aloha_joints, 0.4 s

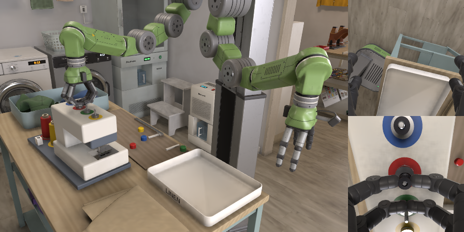R joints -28 46 13 47 129 136 -46, 599 80 1020, 0 0 -100, -92 -40 0, 11, tips 18 -14 131, 18 12 130, -18 7 129, -18 -6 129. L joints 95 -21 74 61 118 150 -123, 47 587 998, 0 0 -100, 84 55 0, 126, tips 18 74 147, 18 -74 147, -18 -74 147, -18 74 147. Torso joints 805. Base. Camera 619 1169 1422, -31 -87 -39, -94 33 1
[1.661, -0.369, 1.290, 1.058, 2.068, 2.612, -2.155, 1.00, 0.018, 0.074, 0.147, 0.018, -0.074, 0.147, -0.018, -0.074, 0.147, -0.018, 0.074, 0.147, -0.489, 0.803, 0.232, 0.826, 2.257, 2.366, -0.804, 0.08, 0.018, -0.014, 0.131, 0.018, 0.012, 0.130, -0.018, 0.007, 0.129, -0.018, -0.006, 0.129, 0.805, 0.000, 0.000, 0.000]

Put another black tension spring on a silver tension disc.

[1.660, -0.369, 1.290, 1.058, 2.068, 2.612, -2.154, 1.00, 0.018, 0.074, 0.147, 0.018, -0.074, 0.147, -0.018, -0.074, 0.147, -0.018, 0.074, 0.147, -0.488, 0.803, 0.215, 0.827, 2.277, 2.337, -0.784, 0.00, 0.019, -0.011, 0.130, 0.016, 0.005, 0.127, -0.018, 0.006, 0.128, -0.018, -0.004, 0.128, 0.805, 0.000, 0.000, 0.000]
